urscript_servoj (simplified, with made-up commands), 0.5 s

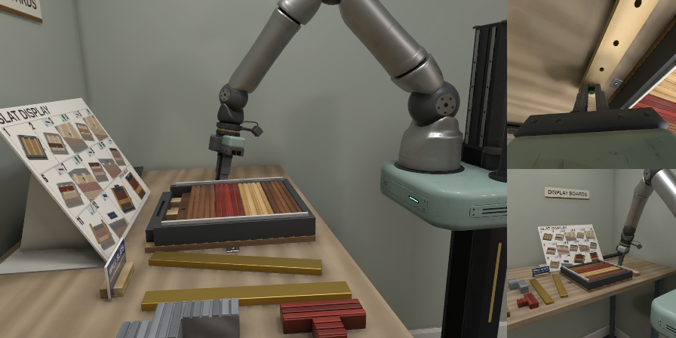R joints 2 37 -17 107 36 33 -70, 570 -104 887, 20 11 -97, -44 90 1, 13. Torso joints 527. Base. Camera 598 884 1150, -11 -97 -23, -99 12 -3
servoj([0.0283, 0.6374, -0.2928, 1.8600, 0.6213, 0.5826, -1.2216])
rq_move(226)
set_torso([0.527])
set_base([0.000, 0.000, 0.0000])

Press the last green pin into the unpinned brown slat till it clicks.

servoj([-0.1869, 0.7876, -0.5160, 1.6290, 0.3964, 0.9200, -0.7973])
rq_move(229)
set_base([0.000, 0.000, 0.0001])
